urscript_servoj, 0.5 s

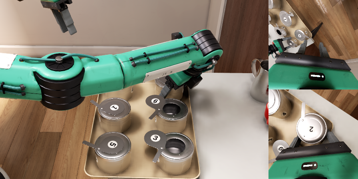R joints 83 50 -83 36 111 -92 78, 701 -571 36, 3 43 -90, 100 -5 1, 85. L joints 99 -14 -82 70 90 -80 80, 530 -296 200, 13 -30 -94, 12 95 -29, 44. Torso joints 520. Camera 74 -1050 663, 54 56 -63, 72 -69 0
servoj([1.4439, 0.8803, -1.4441, 0.6323, 1.9323, -1.6027, 1.3595]) # right
rq_move(57) # right
servoj([1.7264, -0.2467, -1.4279, 1.2243, 1.5649, -1.3967, 1.3953]) # left
rq_move(153) # left
set_torso([0.520])

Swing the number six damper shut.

servoj([1.4428, 0.8806, -1.4431, 0.6325, 1.9324, -1.6038, 1.3599]) # right
rq_move(13) # right
servoj([1.7283, -0.2490, -1.4302, 1.2279, 1.5550, -1.3934, 1.4353]) # left
